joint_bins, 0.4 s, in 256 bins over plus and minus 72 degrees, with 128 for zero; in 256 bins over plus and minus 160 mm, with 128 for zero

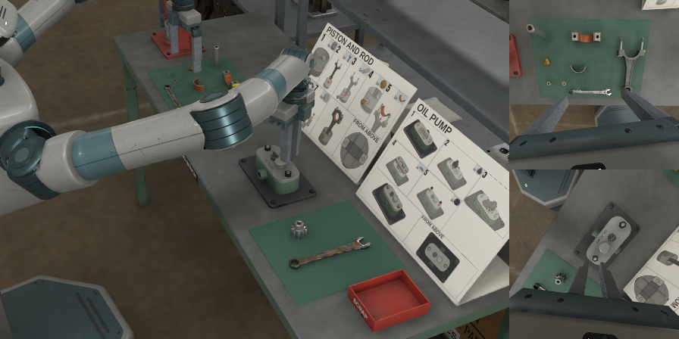R joints 123 41 -125 85 -64 81 103, 664 -339 931, 0 0 -100, 94 35 0, 26. L joints 104 33 -88 86 101 -100 54, 660 196 954, 0 0 -100, 0 -100 0, 128. Torso joints 543. Base. Camera -193 -1442 1958, 45 65 -61, 84 -55 2

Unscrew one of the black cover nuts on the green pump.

129 128 126 129 128 126 180 51 128 128 128 128 128 128 128 255 128 128 128 128
